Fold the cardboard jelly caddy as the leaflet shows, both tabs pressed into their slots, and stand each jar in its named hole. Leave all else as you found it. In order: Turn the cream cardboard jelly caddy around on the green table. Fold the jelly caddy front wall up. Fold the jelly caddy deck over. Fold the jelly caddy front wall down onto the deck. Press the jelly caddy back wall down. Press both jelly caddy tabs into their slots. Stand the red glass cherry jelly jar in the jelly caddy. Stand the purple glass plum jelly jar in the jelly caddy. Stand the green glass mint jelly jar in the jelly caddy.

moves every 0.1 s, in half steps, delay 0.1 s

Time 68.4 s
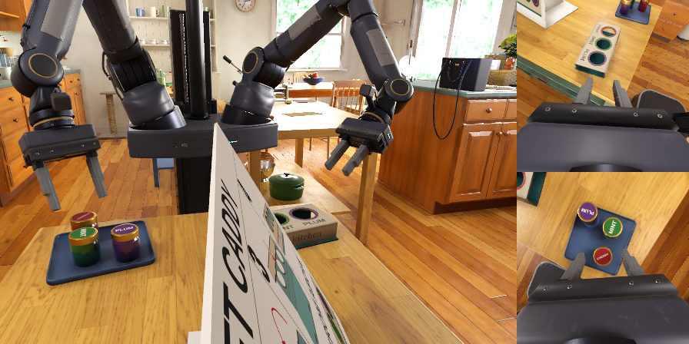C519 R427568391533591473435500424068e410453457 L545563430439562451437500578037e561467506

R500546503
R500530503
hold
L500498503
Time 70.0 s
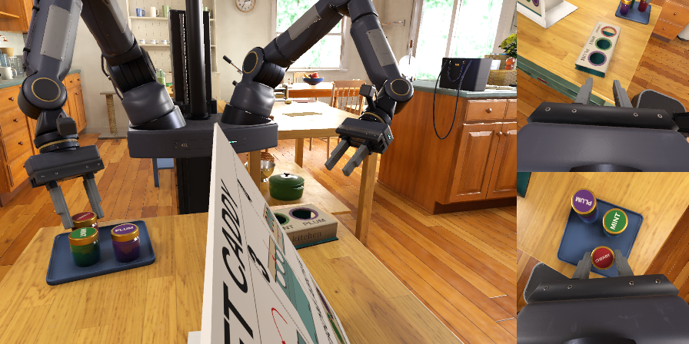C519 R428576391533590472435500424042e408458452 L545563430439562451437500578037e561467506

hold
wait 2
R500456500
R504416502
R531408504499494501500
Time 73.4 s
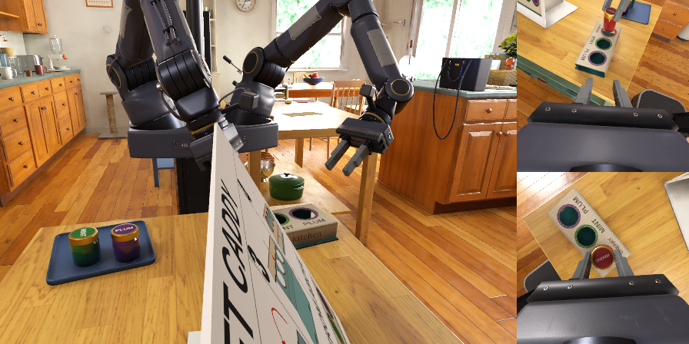C519 R498567396542590491480500402042e446465456 L545563430439562451437500578037e561467506

R496532501
R496532501
R499530501500500500514
R499520501
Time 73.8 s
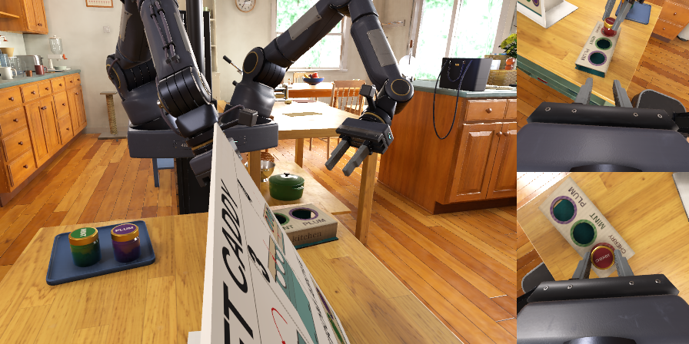C519 R498574396542590491480500402042e446468453 L545563430439562451437500578037e561467506

hold
hold
hold
hold
R493456501
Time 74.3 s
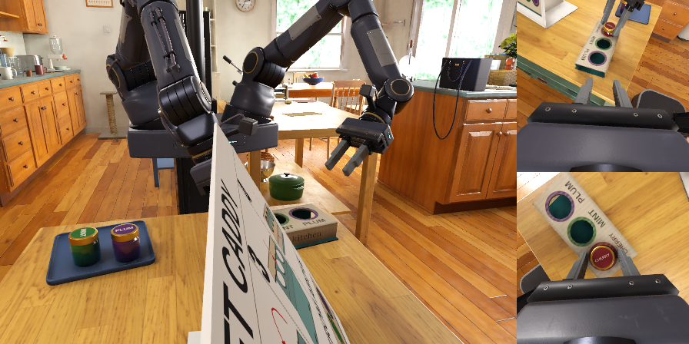C519 R498577396542590492480500402056e446470452 L545563430439562451437500578037e561467506

R480418496499504499503
R448420485499510499500
R415450472500518500504
R394472464501522499500
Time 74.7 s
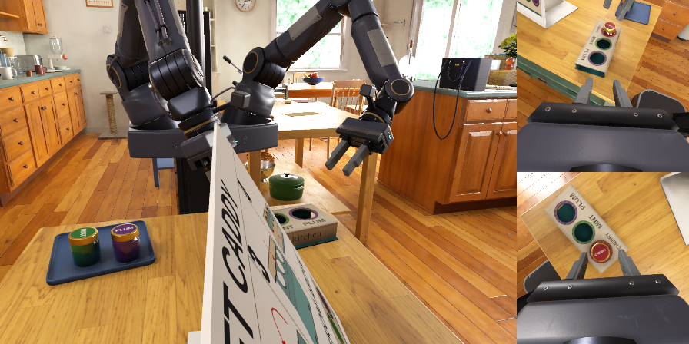C519 R493564395542590489476500403059e442462456 L545563430439562451437500578037e561467506

R390486463500522497500
R387500463499522499500
R385510464499524499500
R390518466499524499500
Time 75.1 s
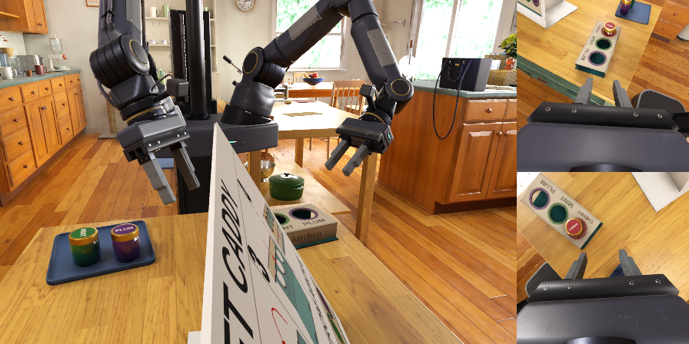C519 R470561387541590483461500408060e430458455 L545563430439562451437500578037e561467506

R398520469499522499500
R434514479499514499500
hold
hold
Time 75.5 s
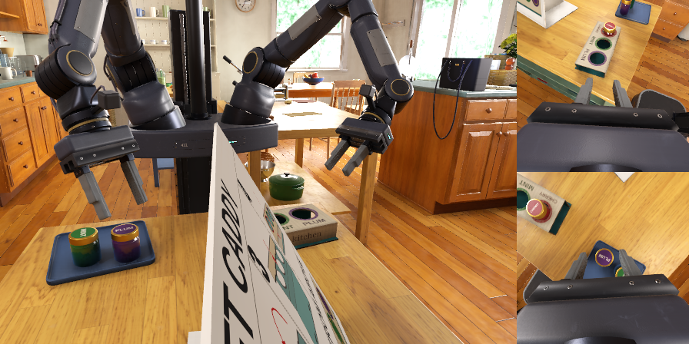C519 R450565380539589476448500415060e421459452 L545563430439562451437500578037e561467506

R500498503
R499502501
R499520501
R499540501
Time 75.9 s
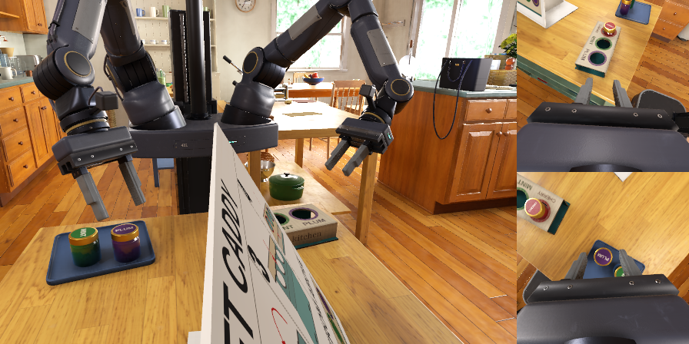C519 R450565380539589476447500415060e421459451 L545563430439562451437500578037e561467506

R499552501
R500548503
R500528503
hold
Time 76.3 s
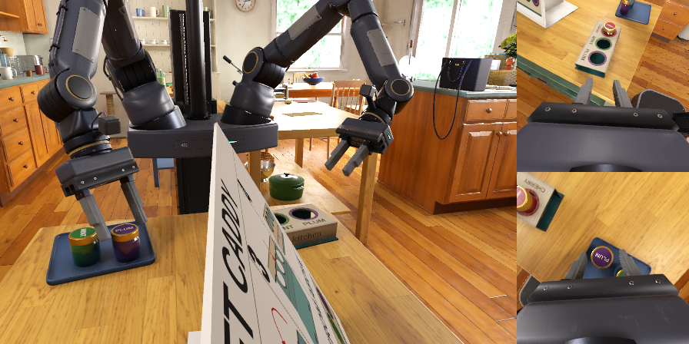C519 R450575380539589476448500415060e420465447 L545563430439562451437500578037e561467506

hold
R499498501500500500475
hold
hold
hold
